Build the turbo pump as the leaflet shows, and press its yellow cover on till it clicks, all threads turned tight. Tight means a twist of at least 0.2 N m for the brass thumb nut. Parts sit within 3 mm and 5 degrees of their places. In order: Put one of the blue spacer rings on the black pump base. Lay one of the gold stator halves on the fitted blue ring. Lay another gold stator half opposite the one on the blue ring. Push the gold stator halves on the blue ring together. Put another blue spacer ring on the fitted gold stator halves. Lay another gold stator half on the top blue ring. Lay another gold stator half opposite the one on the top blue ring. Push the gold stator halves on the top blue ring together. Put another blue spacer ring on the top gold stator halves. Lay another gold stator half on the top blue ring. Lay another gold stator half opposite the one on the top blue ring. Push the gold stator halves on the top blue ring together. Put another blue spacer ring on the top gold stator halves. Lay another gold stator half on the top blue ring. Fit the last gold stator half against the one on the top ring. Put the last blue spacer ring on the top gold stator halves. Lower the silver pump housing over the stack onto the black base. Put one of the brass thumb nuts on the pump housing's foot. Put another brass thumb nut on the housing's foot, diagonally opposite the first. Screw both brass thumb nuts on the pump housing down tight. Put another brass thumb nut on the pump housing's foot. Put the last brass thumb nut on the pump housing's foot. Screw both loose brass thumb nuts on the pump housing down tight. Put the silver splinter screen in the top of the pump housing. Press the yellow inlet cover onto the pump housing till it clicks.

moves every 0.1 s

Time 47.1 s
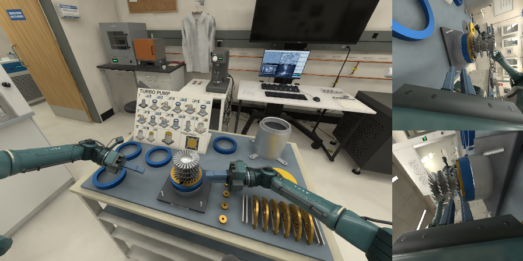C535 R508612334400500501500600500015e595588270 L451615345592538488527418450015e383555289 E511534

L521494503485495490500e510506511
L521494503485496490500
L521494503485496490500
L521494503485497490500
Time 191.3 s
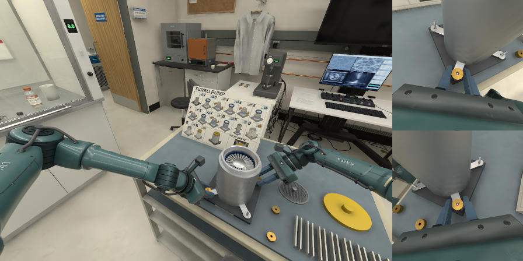C535 R560628342426567496495500600027e608564274 L513627329561575526540500408027e411555312 E511534

R502502500499500507500 L492501491
R505500503500500504500 L504501497
R507500504500500502500 L518500505
R495500504 L516500509500501500500e516496508
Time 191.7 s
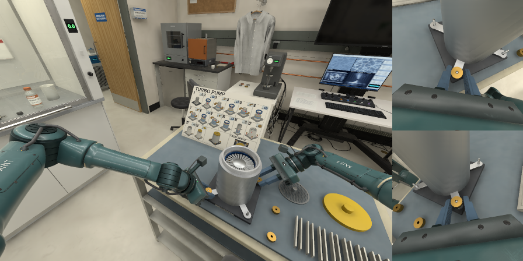C535 R562628342421561495494501600028e606567275 L514627330559577526540500408029e413555313 E511534

R482500502 L504500508
R482499498 L487500501
R493499494 L477500493
R512500495 L484500490
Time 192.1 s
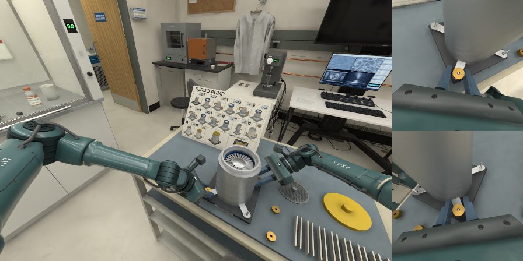C535 R556628341421561495494500600028e607567274 L511627329559576525539500408028e410553312 E511534

R525500499 L498500492
R520501504 L514500499
R506501507 L523500506e522501510
R486500505 L516500509e516496508
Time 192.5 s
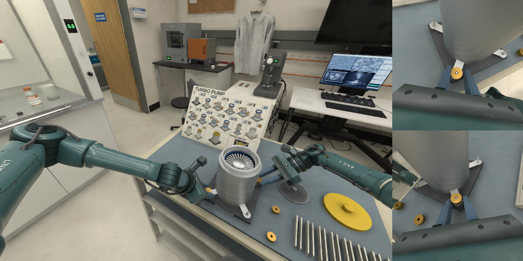C535 R563628342421561495494501600028e606567275 L514627330558577526540501408029e413554313 E511534

R475499501 L504500508
R481498497 L487500501
R494499494 L477500493
R513500495 L484501490
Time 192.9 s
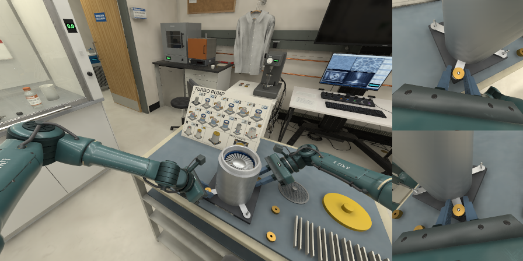C535 R556628341421561496494500600028e607567274 L511627329559576525539500408028e410553312 E511534

R525500499 L499500492
R521501504 L515500499
R506501507 L523500506e523498511
R486500505 L516500508e516496508
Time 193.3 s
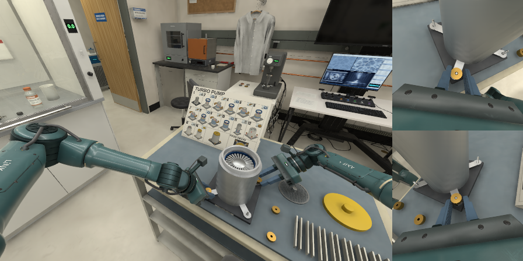C535 R563628342421561495494501600029e606568275 L514627330559577526540501408029e413554314 E511534

R475499501e500496501 L502499507
R480499497 L487500500
R494499494 L478501493
R513500495 L484501490
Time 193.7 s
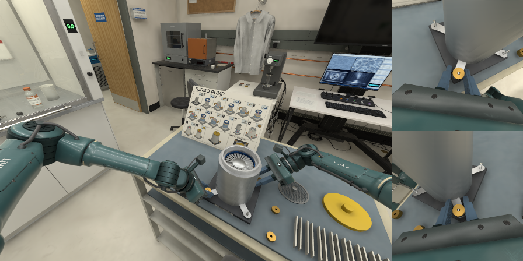C535 R556628341421561496494500600028e607566274 L511627329559576525539500408028e410554312 E511534

R525501499 L497500492
R520502503 L514500499
R506501507 L523500507
R486500506 L517500509e518495509
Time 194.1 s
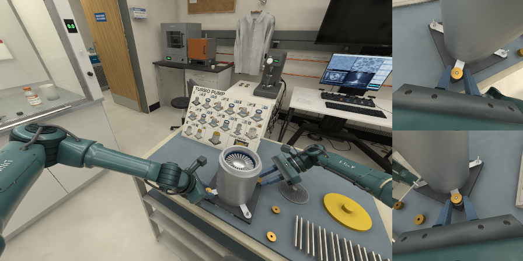C535 R563628342421561495494501600028e606567275 L514627330559577526540501408028e413555313 E511534

R475499501 L503500507e505494503
R480499497 L486500501e488497495
R494499494 L477501493e478499490
R513500495 L484501490
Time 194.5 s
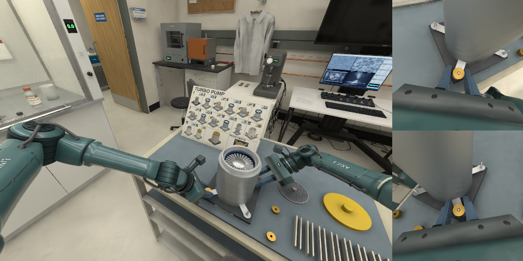C535 R556628341421561496494500600028e607567274 L511627329559576525539500408028e410553312 E511534

R525500499 L498500492
R520501503 L514499499
R506501507 L523500506
R487500506 L512500504
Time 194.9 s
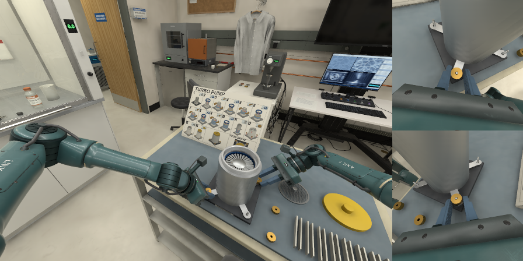C535 R563629342421561495494500600028e605567275 L514627330559577526540501408029e413555313 E511534

R477499501 L497500499
R488498500 L493500499
R505498499
R510500499
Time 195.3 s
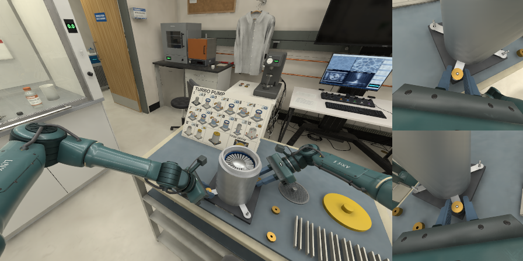C535 R559628342421562495494500600027e606567274 L513627330559576525539500408027e412555313 E511534

hold
L500500500
hold
hold
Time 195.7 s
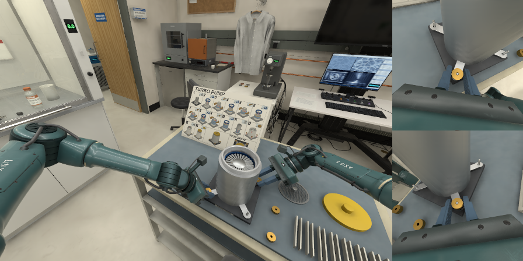C535 R560629342421561496495500600027e606567274 L513627330559577525539500408027e412555313 E511534

hold
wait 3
R506500502 L494500494
R509500504 L491500491
R494499503 L504500497e503499502
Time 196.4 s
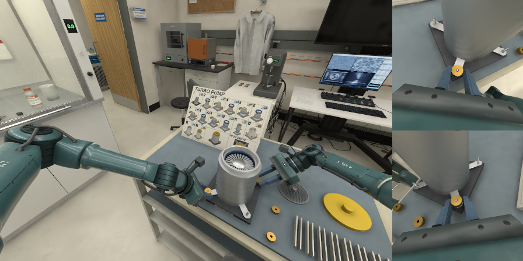C535 R562629342421561495494501600028e606567275 L511627328559577526540501408028e409555312 E511534

R479499501 L518500505e519498509
R482499497 L516500509
R494499494 L503500507
R512500494 L487500500
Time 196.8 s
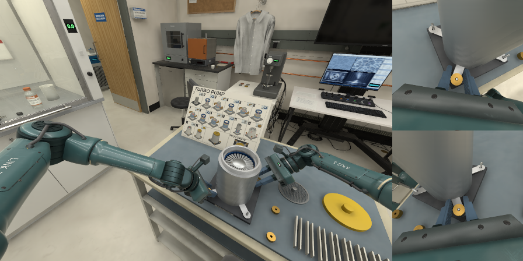C535 R556628341421561496495500600028e607567273 L515627331559577525539500408028e414554314 E511534

R524500499 L478500493
R520501503 L484500491
R505500506 L497500492
R486500505 L514500499
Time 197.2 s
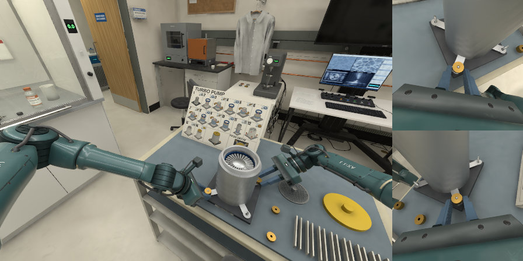C535 R563628342421561495494500600028e606567275 L510627328559576526540500408028e408555311 E511534

R476500501 L523500507e523499511
R481500497 L517500509
R495500493 L503500507
R512500494e508496495 L486500501
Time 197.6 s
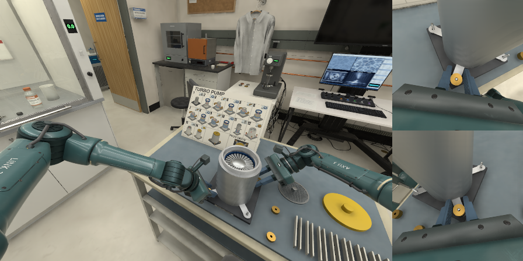C535 R556628341421561496495500600029e607567273 L515627331559577525539500408028e414554314 E511534

R524500499 L477499493
R519500503 L484500491
R505500506 L498500492
R487500505 L514500499
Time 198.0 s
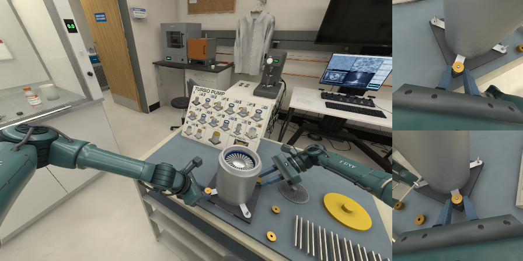C535 R563628342421561495494500600027e606567275 L510627328559577526540500408028e408554311 E511534

R476500501 L523500507e524499511
R481500497 L517499509
R495500493 L504500507
R513500495 L487500500
